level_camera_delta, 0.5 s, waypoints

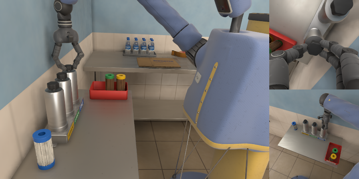R -304 278 929, 0 100 0, -88 1 -48, 29, tips 0 -28 176, 15 25 177, -15 24 177. Base. Camera 511, 2 39 92, 100 -5 0

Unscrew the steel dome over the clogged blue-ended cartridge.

R500498499500393500485t500528488i500479493m500481493 B500500500
